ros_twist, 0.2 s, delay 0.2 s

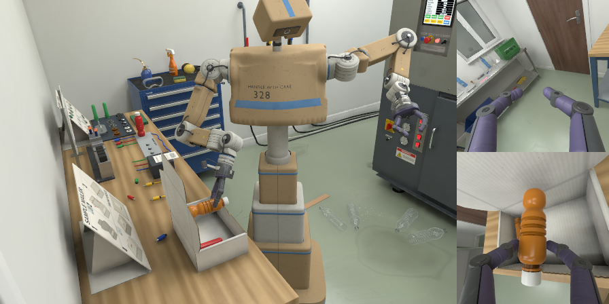R 505 -222 132, 64 -24 -73, -75 -39 -53, 40, tips 0 -29 146, 0 28 146. L 312 478 322, 96 -1 -29, -14 -89 -43, 32, tips 0 25 146, 0 -24 147. Base. Camera 1524 20 865, -88 -15 -45, -13 99 -7

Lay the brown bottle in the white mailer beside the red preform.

right_twist: {linear: {x: 0.009, y: 0.004, z: -0.002}, angular: {x: -0.01, y: 0.01, z: 0.04}}
right_gripper: {position: 0.026}
right_thumb: {thumb_x: 0.000, thumb_y: 0.000, thumb_z: 0.000}
right_index: {index_x: 0.000, index_y: 0.000, index_z: 0.000}
left_twist: {linear: {x: -0.001, y: -0.002, z: 0.001}, angular: {x: 0.00, y: 0.00, z: 0.00}}
left_gripper: {position: 0.032}
left_thumb: {thumb_x: 0.000, thumb_y: 0.000, thumb_z: 0.000}
left_index: {index_x: 0.000, index_y: 0.000, index_z: 0.000}
cmd_vel: {linear: {x: 0.000, y: 0.000}, angular: {z: 0.00}}
